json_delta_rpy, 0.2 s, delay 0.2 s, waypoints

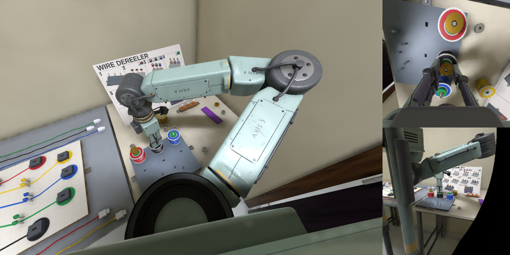R 529 91 874, 0 0 -100, 87 50 0, 27. Base. Head -10 54. Camera 229 -12 1339, 58 -10 -81, -17 -99 0

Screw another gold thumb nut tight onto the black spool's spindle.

{"arm": {"position": {"x": -1.0, "y": 1.6, "z": 1.0}, "rotation": {"roll": 0.3, "pitch": -0.1, "yaw": -12.2}, "grip": 0.15}, "base": {"forward": -0.2, "left": -0.1, "turn_left": 0.0}, "head": {"pan": 0.9, "tilt": -0.2}}
